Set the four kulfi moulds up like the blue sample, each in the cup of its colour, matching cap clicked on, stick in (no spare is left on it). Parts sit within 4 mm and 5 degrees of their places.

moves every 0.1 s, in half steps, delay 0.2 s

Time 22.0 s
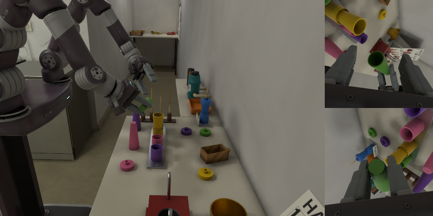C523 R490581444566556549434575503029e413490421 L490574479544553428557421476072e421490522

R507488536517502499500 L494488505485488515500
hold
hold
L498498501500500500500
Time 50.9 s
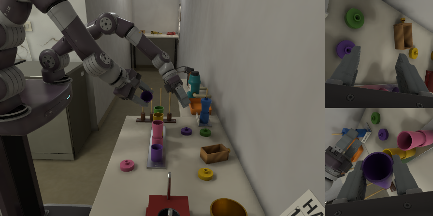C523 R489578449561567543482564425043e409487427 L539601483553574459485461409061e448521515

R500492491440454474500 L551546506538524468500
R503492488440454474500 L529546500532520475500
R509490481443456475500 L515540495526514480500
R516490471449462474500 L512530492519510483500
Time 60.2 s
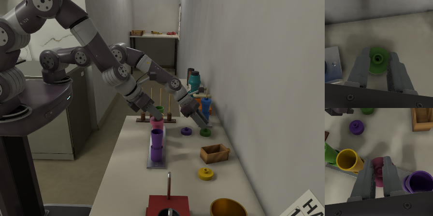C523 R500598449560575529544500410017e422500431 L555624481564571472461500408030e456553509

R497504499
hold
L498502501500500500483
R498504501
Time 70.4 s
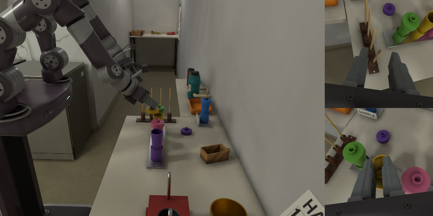C523 R495591464563566541555500417016e417497435 L477583516563573474462499407034e397487526

hold
R510508509
R524518515
R526526515
R517530510
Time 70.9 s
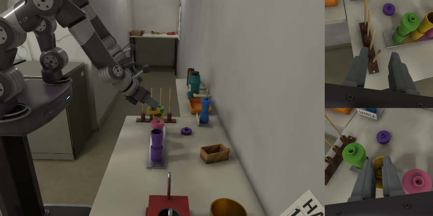C523 R498594467562566541555500417016e420499436 L477583516563573474462499407034e397487526

R507526506
R498522501
hold
R497504499
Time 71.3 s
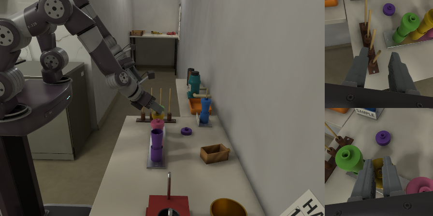C523 R500598468563566541555500417017e424503437 L477583516563573474462499407034e397487526

hold
hold
R497512499
R497520499
R496524500
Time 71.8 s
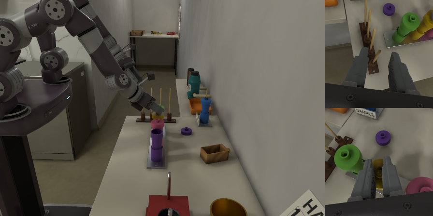C523 R500599468563565542555500417016e425504437 L477583516563573474462499407034e397487526

R496528500 L499500498
hold
L502500499501500502500
L504500500
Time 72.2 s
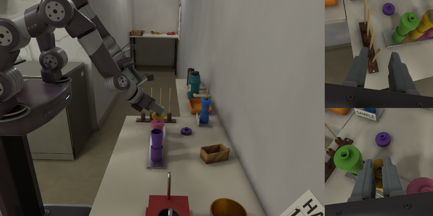C523 R500599468565563542555499417017e425505437 L476582516563573474462500407034e397487526

hold
hold
R496514500
R496502500499500507518
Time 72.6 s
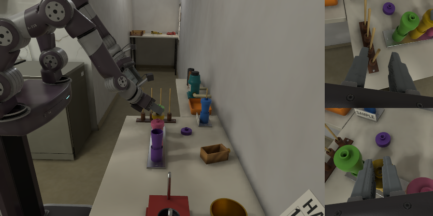C523 R500599468565563542555499417017e425505437 L476582516562574474462500407034e397487526

R497500499
hold
hold
R495496498
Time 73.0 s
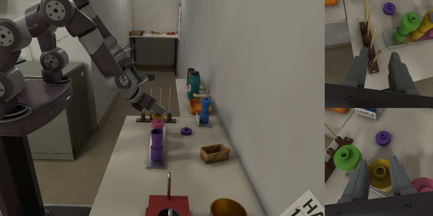C523 R500599468563565542555500417035e425504437 L477583516562574474462499407034e397487526

R492480497
R495462498498500501503
R505456502497498503500
R523462512495496504509
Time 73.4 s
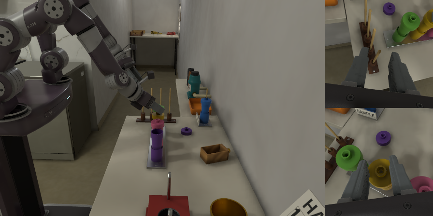C523 R500595467563566541555500417038e422501437 L477583516562574474462499407034e397487526

R553490525491494509500
R576516538489492514509
R583530540489492516500
R578532538490492513500
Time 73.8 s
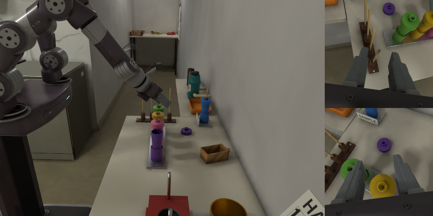C523 R510593473555573540559500419056e429502440 L477582516562574474462500407034e397487526

R571530536490492511505
R560538530490492511500
R547552523489494514500
R528560514490494511500
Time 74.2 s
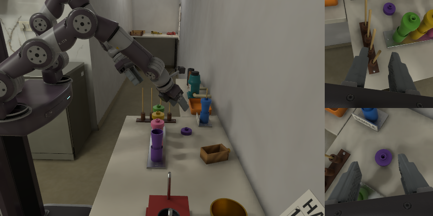C523 R525601481545581537565500424061e442517445 L477583516562574474462500407034e396487526

R512562508492494508500
R504554505494496507500
R504540505496498506500
R502520504
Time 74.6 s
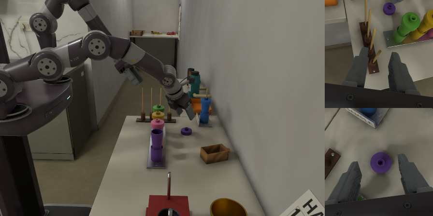C523 R530615483536587533568500427061e448533448 L477583516562574474462499407034e397487526

R498506501500498500500
hold
hold
R501512502500500500490
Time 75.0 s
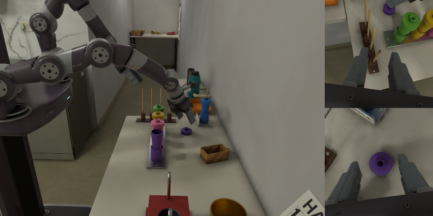C523 R530617484535588533569500427061e449536448 L477583516562574474462499407034e397487526

R504526505500500500477
R508540508
R509542509500500500493
R505538506
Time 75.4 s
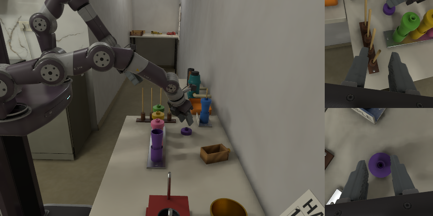C523 R531622485534588533569500427038e450542449 L477583516562574474462499407034e397487526

R502526505
R501512502
hold
hold
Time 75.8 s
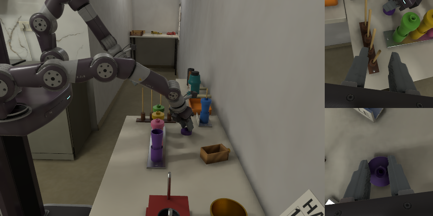C523 R533628486534588533569500427031e451550450 L477583516562574474462499407034e397487526

R497502499499500498483
hold
R497502499500500500500
hold
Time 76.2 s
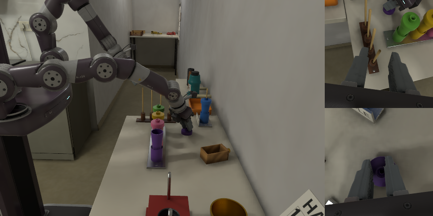C523 R533628486535588533569500427017e451549450 L477583516562574474462499407034e397487526

hold
R497502497500500500495
hold
hold
R497484499
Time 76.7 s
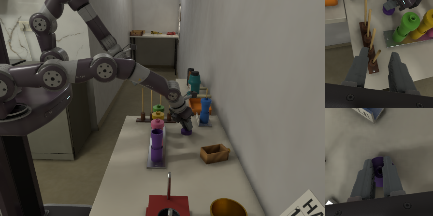C523 R533628486535588533569500427017e451549450 L477583516562574474462499407034e397487526

R497460499
R497428499500504500500
R497406497500506500500
R497390497500510500500
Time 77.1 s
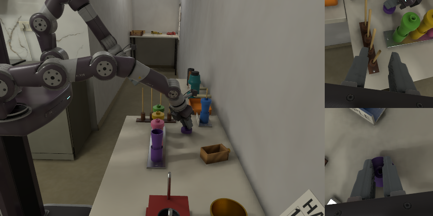C523 R533623486535588533568500427017e450543450 L477583516562574474462499407034e397487526

R494384492500514500500
R482388473500516500500
R465402450500518500500
R445432426501520502500
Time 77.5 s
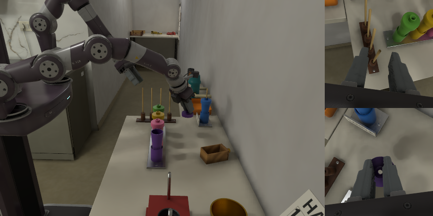C523 R532600485538587530562500421017e445526449 L477583516562574474462499407034e397487526

R433460409499518503500
R427482401499516503500
R428494398498516501500
R427500399499514503500
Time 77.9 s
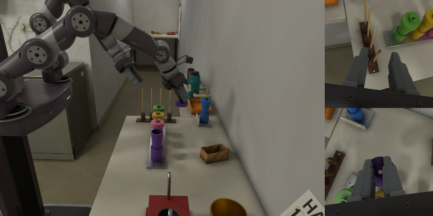C523 R519587466542587524549500413017e433505440 L477583516562574474462499407034e397487526

R427502399499514503500
R427502399499516503500
R428502403498516501500
R435506413498514501500
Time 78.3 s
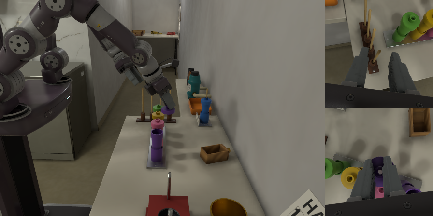C523 R506587447544587520541500409017e423495431 L477583516562574474462499407034e397487526

R447510430499512503500
R468518457499508503500
R487526482
R496518495500502500500
